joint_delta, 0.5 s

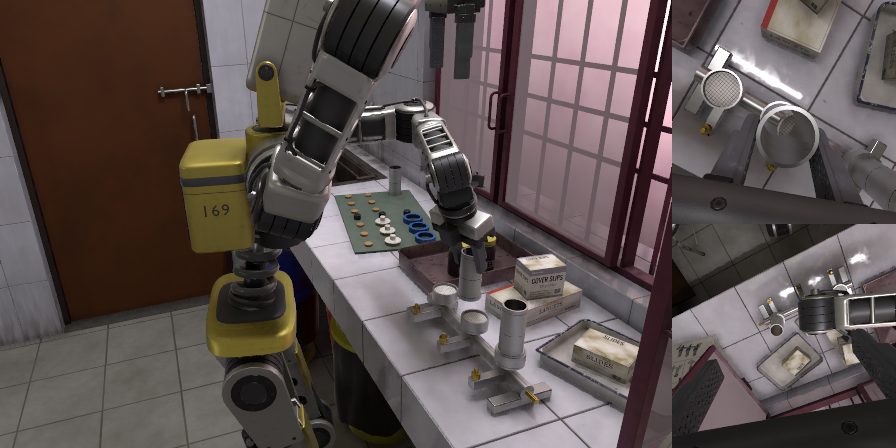R joints 160 31 -110 83 -33 115 -125, 304 -157 1396, 0 0 -100, 0 100 0, 110. L joints 93 -4 -94 93 -103 98 126, 393 -69 1014, 29 18 -94, 50 -87 -1, 42. Torso joints 466. Base. Camera 40 -963 1506, 10 91 -40, 99 -12 -4

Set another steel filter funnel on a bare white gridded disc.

R501501500501500499500500 L481442485431482480488491 B500500500
